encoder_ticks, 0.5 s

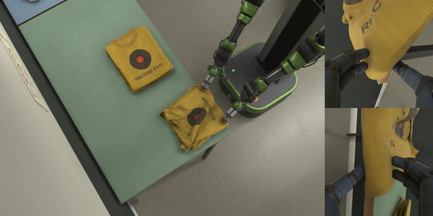R joints -25 13 42 -2 -30 3, 583 8 813, 83 36 -42, 39 17 91, 37, tips 0 -28 145, 12 26 147, -12 27 147. L joints -5 5 53 -12 -35 26, 595 227 818, 89 19 -42, -41 -9 -91, 29, tips 0 23 145, 12 -23 147, -12 -24 146. Torso joints 815. Base. Camera 1145 485 2715, -15 -26 -96, -84 54 -1
1762,2194,2527,2028,1710,2086,37,0,-28,145,12,26,147,-12,27,147,1990,2110,2652,1906,1652,2346,29,0,23,145,12,-23,147,-12,-24,146,815,0,0,2048

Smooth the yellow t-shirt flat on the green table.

1762,2194,2527,2028,1710,2086,18,0,-19,146,12,15,147,-12,16,147,1990,2110,2652,1906,1652,2346,13,0,14,146,12,-14,147,-12,-17,146,815,0,0,2048
